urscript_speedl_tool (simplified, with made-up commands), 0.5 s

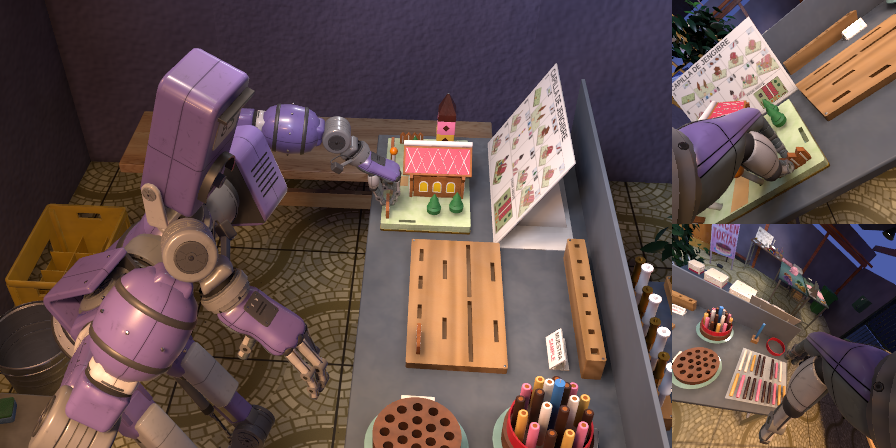R -102 887 710, 0 100 0, 92 0 -39, 96, tips 15 -12 123, 21 106 124, 4 106 125, -13 107 122. L 85 1315 1561, 9 100 -1, -99 9 8, 0, tips 16 -38 124, 16 -58 126, 7 -45 63, -10 -43 56. Base. Camera 2171, -2 66 75, 100 3 0

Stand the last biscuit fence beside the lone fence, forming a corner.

right: speedl(in_tool([0.000, 0.000, 0.000, 0.00, 0.00, 0.00]), a=5)
right: rq_move(0)
right: set_thumb([0.000, 0.000, 0.000])
right: set_index([0.000, 0.000, 0.000])
right: set_middle([0.000, 0.000, 0.000])
right: set_ring([0.000, 0.000, 0.000])
left: speedl(in_tool([0.000, 0.000, -0.001, 0.00, 0.00, 0.00]), a=5)
left: rq_move(220)
left: set_thumb([-0.001, 0.026, 0.001])
left: set_index([-0.002, -0.020, 0.000])
left: set_middle([0.000, 0.004, 0.012])
left: set_ring([0.000, 0.006, 0.012])
set_base([0.000, 0.000, 0.000])
